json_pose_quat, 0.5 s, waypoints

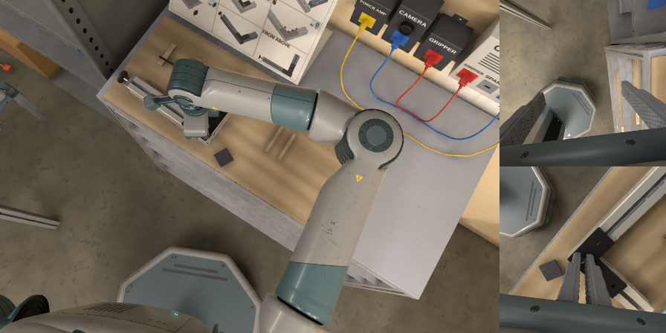R 548 -32 916, 0 0 -100, 99 15 0, 9. L 422 331 1041, 0 0 -100, 91 -42 0, 128. Base. Camera 240 -182 1867, 24 2 -97, 15 -99 1
{"right": {"position": [0.548, -0.032, 0.916], "rotation": [0.000, 0.652, 0.758, -0.002], "gripper": 0.009}, "left": {"position": [0.422, 0.331, 1.041], "rotation": [0.000, -0.844, -0.537, 0.001], "gripper": 0.128}, "base": [0.000, 0.000, 0.000]}

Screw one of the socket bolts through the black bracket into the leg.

{"right": {"position": [0.548, -0.032, 0.915], "rotation": [0.001, 0.653, 0.757, -0.001], "gripper": 0.024}, "left": {"position": [0.422, 0.331, 1.040], "rotation": [0.001, -0.844, -0.536, 0.001]}}
